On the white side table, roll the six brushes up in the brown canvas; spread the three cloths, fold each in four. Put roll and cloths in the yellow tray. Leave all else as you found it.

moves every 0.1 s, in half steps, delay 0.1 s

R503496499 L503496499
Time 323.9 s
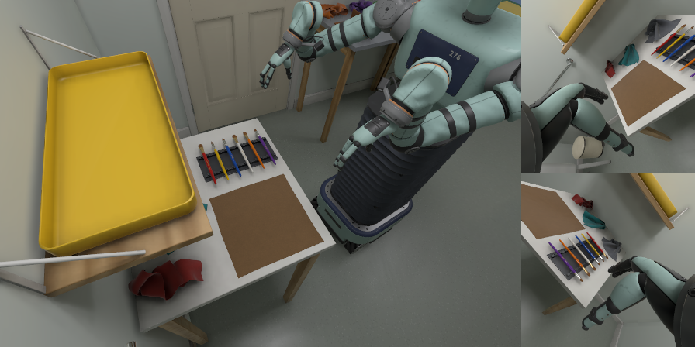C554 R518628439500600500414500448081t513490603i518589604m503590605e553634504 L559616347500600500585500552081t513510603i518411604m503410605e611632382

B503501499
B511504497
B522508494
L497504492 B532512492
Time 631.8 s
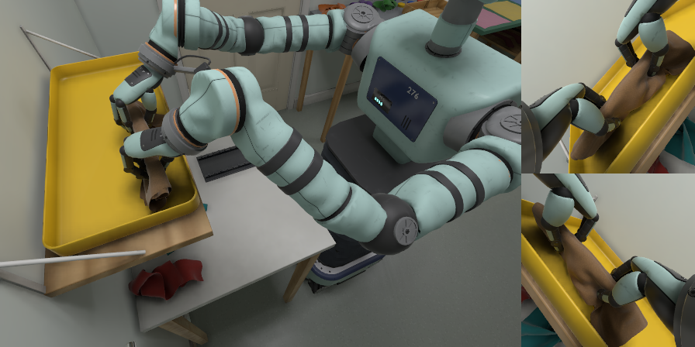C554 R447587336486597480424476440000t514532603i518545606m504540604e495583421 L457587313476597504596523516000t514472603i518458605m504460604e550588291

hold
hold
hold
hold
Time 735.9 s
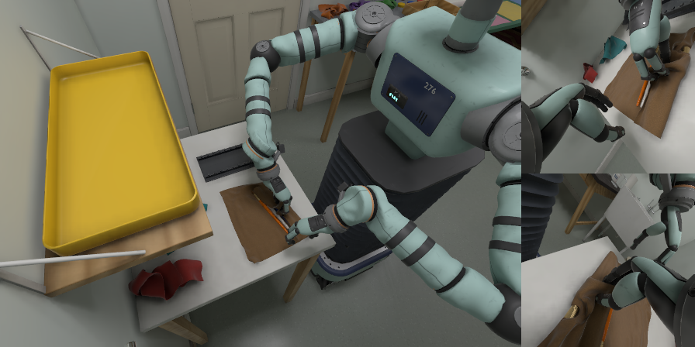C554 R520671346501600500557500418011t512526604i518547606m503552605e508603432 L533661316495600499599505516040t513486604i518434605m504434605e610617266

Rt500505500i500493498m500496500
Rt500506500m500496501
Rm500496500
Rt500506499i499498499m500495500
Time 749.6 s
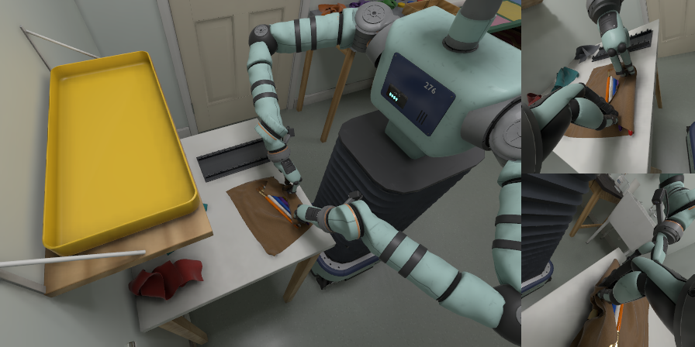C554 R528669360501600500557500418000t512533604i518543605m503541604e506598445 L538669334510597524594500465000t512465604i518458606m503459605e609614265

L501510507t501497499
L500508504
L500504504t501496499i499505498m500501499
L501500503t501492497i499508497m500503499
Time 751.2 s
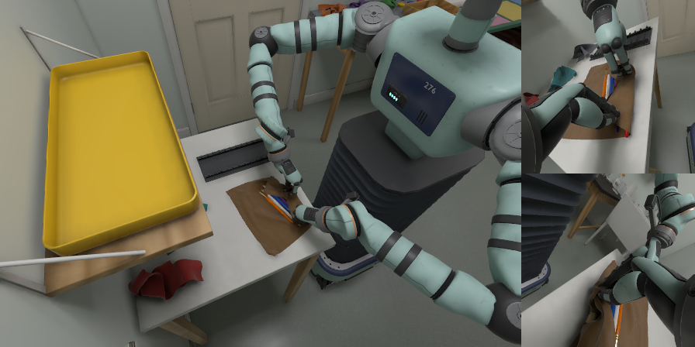C554 R529669359502600497557496418000t512533604i518543605m503541604e507599445 L538672335509597524594500465000t513463604i521461605m504461605e608616266

R511498487491500496500
R509496487492500494500
R509496487492500494500
R508496488491500496500
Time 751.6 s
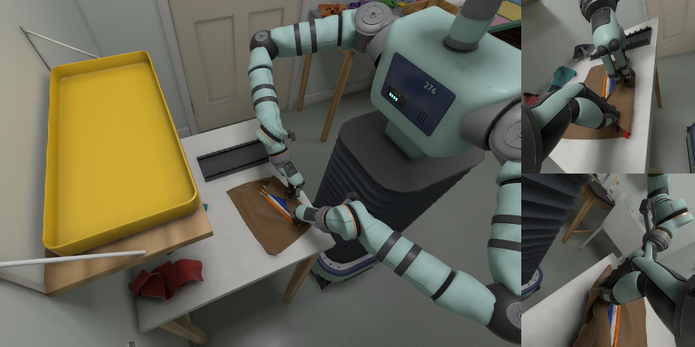C554 R531668355507599491557489419000t512533604i518543605m503541604e507602445 L538672335509597524594500465000t512463604i521461605m504461605e608616266

R509498491493500496500
R508498493495500497500
R505496494496500498500
hold
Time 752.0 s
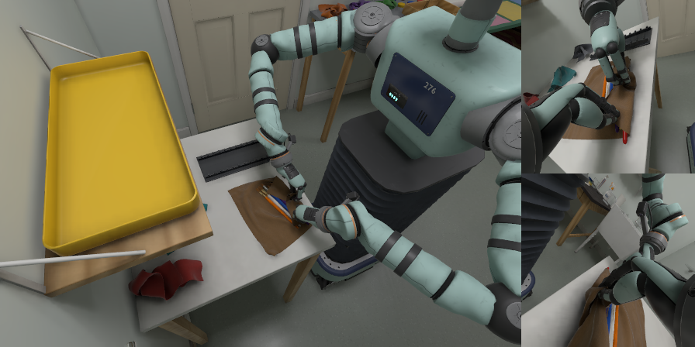C554 R532668353509599486557484419000t512533604i518543605m503541604e508605445 L538672335509597524594500465000t512463604i521461605m504461605e608616266

hold
R502498501498500499500
R503498499496500498500
R504496500494500495500
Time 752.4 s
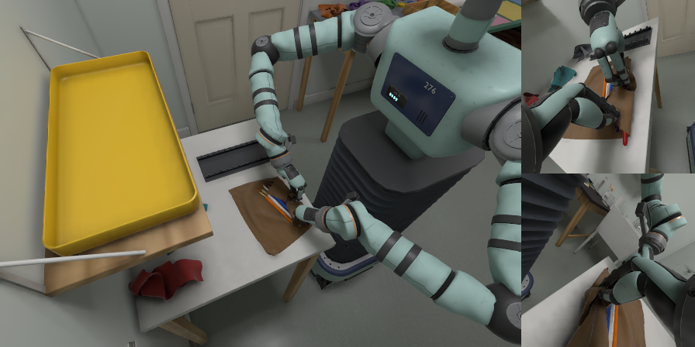C554 R532668352510598485557482420000t512533604i518543605m503541604e508605445 L538672335509597524594500465000t512463604i521461605m504461605e608616266

R506496496490500493500
R505498494488500492500
R505498494488500492500
R505496494488500492500
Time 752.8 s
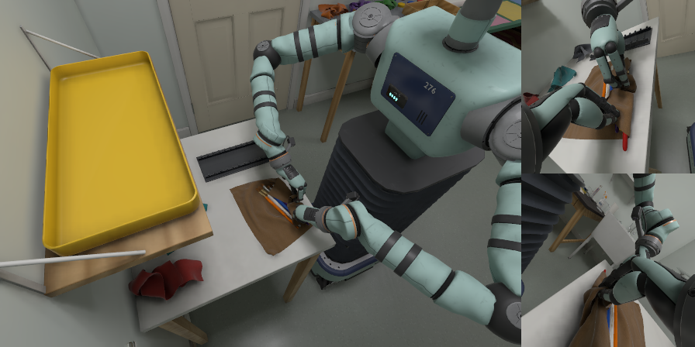C554 R533668351515596478556473421000t512533604i518543605m503541604e510610446 L538672335509597524594500465000t512463604i521461605m504461605e608616266

R504496496489500495500
R504498497493500496500
hold
R502498501498500499500
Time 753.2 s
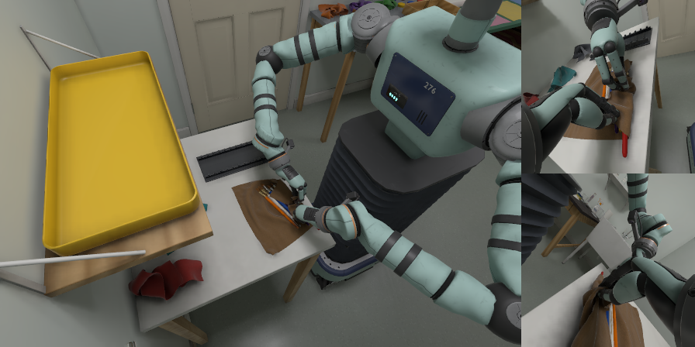C554 R534668350519594472554466423000t512533604i518543605m503541604e512615448 L538672335509597524594500465000t512463604i521461605m504461605e608616266

hold
hold
R496498500 L502492501
R492500498 L502486501
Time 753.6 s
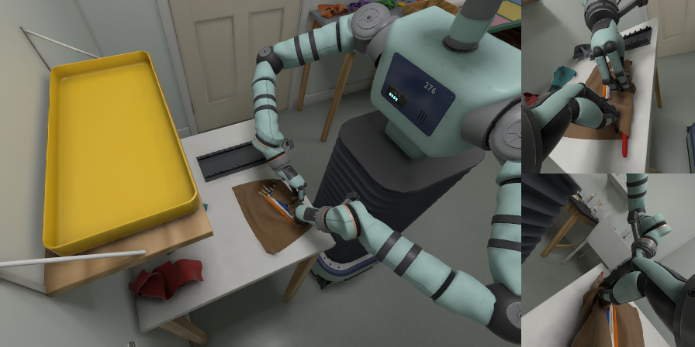C554 R534668350520594472554466423000t512533604i518543605m503541604e512615448 L538672335509597524594500465000t512463604i521461605m504461605e608616266

R489502499 L503484499
R488502501t502514495 L504482497
R493500501502500501500t501508497i500497498m501503500 L504482497497496501500t501494497i496504498m500499499
R495498502505502503500t501495499i500509500m500512501 L506484496496490503500t501505500i497495500m500490501
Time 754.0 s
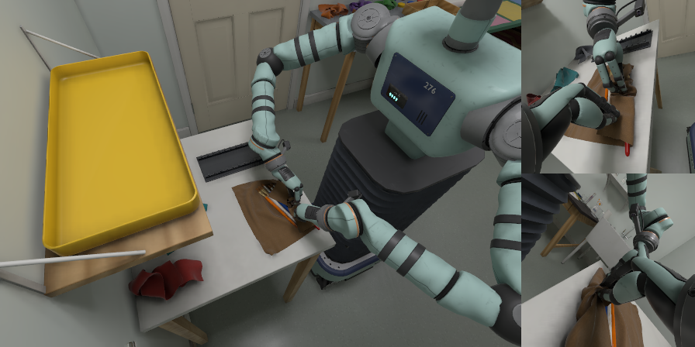C554 R531669349520594472554466423000t512533604i518543605m503541604e513616448 L538669335509597524594500465000t512462604i521461605m504461605e608614265

R496496503506502505500t500486500i500516500m500518501 L510486494495482502500t500512501i498487501m500487501
R498496504508500506500t500483501i500517500m500516501 L513488493493476501500i500487501m500488500
R499496502508500506500t500487501i500511500 L514490494490474502500i500490500m500493500
R499494502508500506500t500494500 L514492494490472502500
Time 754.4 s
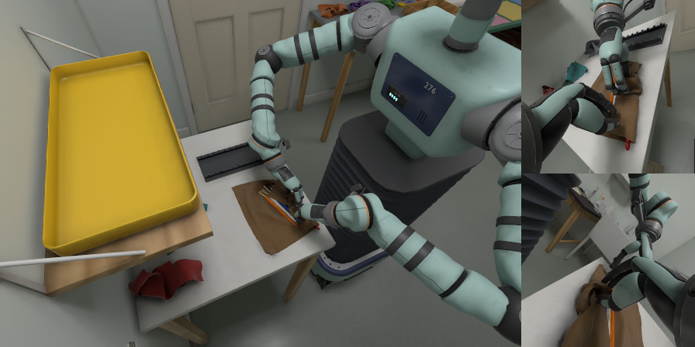C554 R530669350516596477555472421025t512521604i518558605m503558605e511613446 L540666333505598520598500480012t512473604i518449606m503448605e611615265

R499490506508502506500 L512494495490472502500
R500484509508504506500e487464496 L513498497491472500500
R499476511509506504500 L513498497491472500500
R496472512509508504500 L513498497491472500500
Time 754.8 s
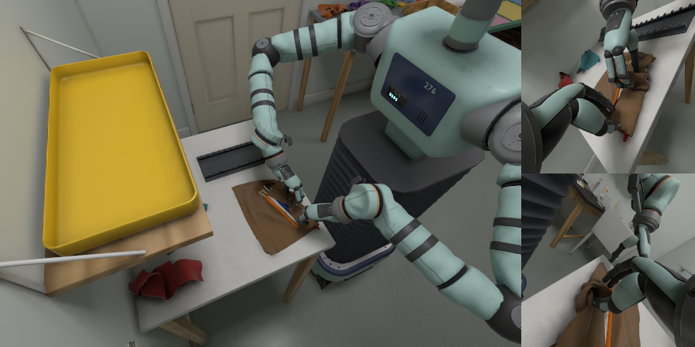C554 R529667351511598483554480419030t513518604i518561605m503561605e509607445 L542666331500599514600500502015t512474605i518446605m503447605e612619267

R496474513508510506500 L511498496491474500500
R496480518506512505500t500503500i500498500m500497500 L510500498494476499500
R494488521507516504500t500505500i500496500m500495500 L509500500494478499500
R490494524508518502500i500496500m500494500 L508500502492478498500
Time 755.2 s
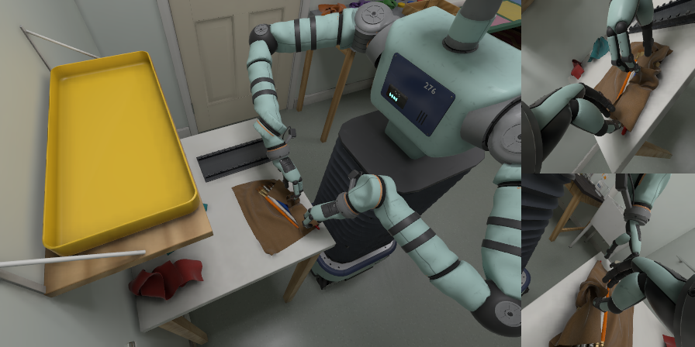C554 R528663354506599488547486413028t513519604i518560605m503559605e507598447 L544666330498600509598500521016t512474605i518446605m503447605e611624270

R488496530510522503500t500504500i500496500m500494500 L506500501493478496500
R488498534509526504500t500504500i500495500m500494500 L506500501495480497500
R487498536507526504500m500494500 L506500501494480499500e487516518
R486496538508528502500t500503500i500495500m500494500 L506500501494480499500
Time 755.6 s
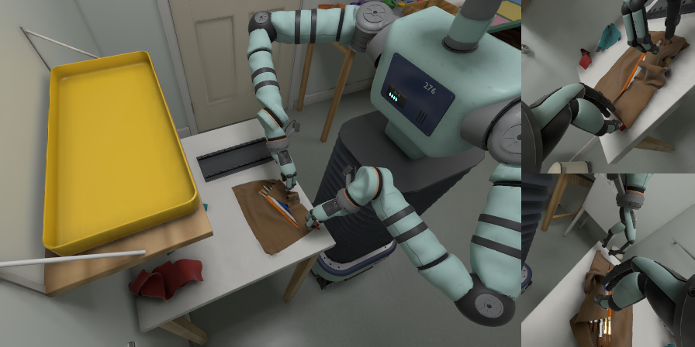C554 R524663361502600493531493405016t513524604i518554605m503552606e506591451 L545667330499600504593500537016t512474605i518446605m503447605e609630274

R486496538508528502500t500504500i500495500m500494499 L504500500495484497500
R486498533506524501500t500504500i500495500m500494499 L504500502496488498500
R489498526506520501500t500504500i500495500m500494500 L504500502496490498500
R493498519504514502500t500504500i500495500 L504498500498492499500
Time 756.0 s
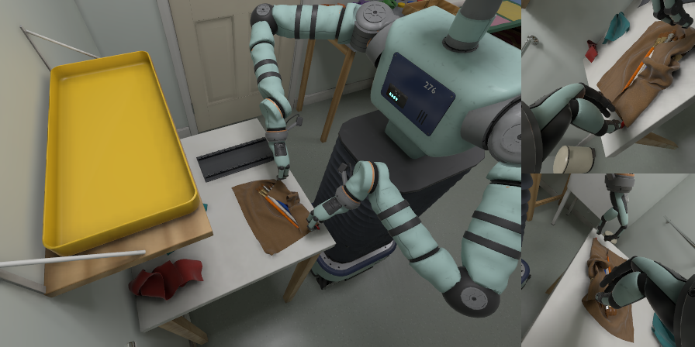C554 R521662369500600498512498401006t513528604i518549605m503545605e507589458 L546667330500600501588500548016t512474605i518446605m503447605e607633278

R497496510502508501500t500504500i500495500
Rt500504500i500495500
Rt500504500
Rt500505500
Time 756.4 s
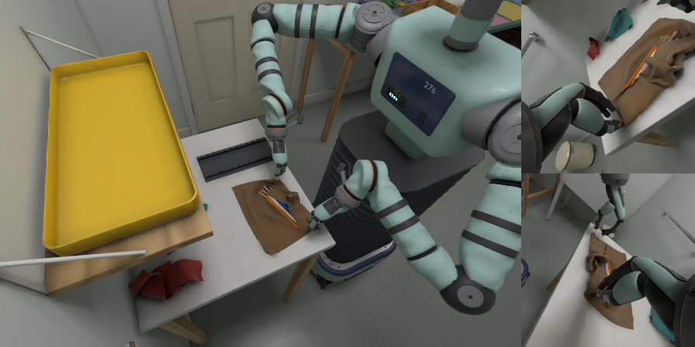C554 R520662371500600500507500400000t513532604i518544606m503542606e508589461 L546667330500600501587500550016t512474605i518446605m503447605e607635279

R502500501t500502499i500497499 L502498501i500501500
R502506501t500507498i499494498m500498499 L505500498498496499500
R503512499t500505498i499495498 L510504494498492499500
R501518498t500504499i499497499m500499499 L513508491500492500500
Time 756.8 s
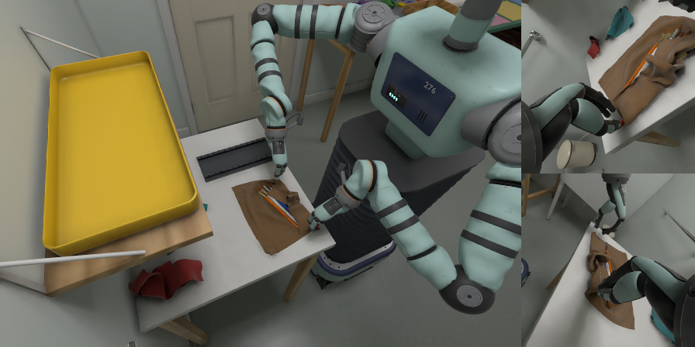C554 R520664371500600500507500400000t512534604i518542605m503541605e508590460 L547668329500600500586500552015t512474605i518447605m503447605e607635279

R501522498 L514510489500490500500
R503522499t501504499 L512510490499492502500
R503520499 L510510494499494502500
R502518501i500497499 L505510498
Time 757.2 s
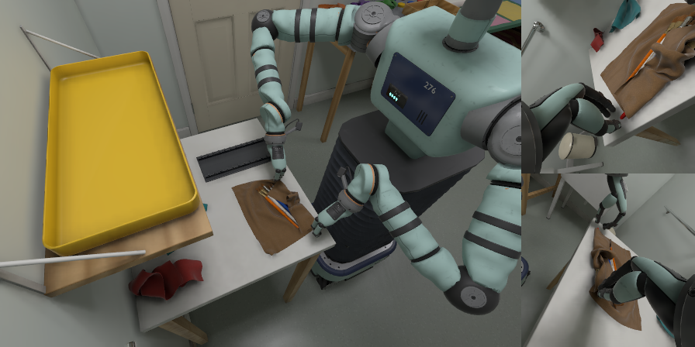C554 R520669370500600500507500400000t512534604i517542605m503541605e508593459 L549671327500600500582500557015t512475605i518447605m503447605e611637279

R500516500i500496499m500497500 L502510501
R502512501t501508497i500493497m500495499 L501510503
R502508501t502513495i499490496m501494498 L500508504
R502506501 L500502504
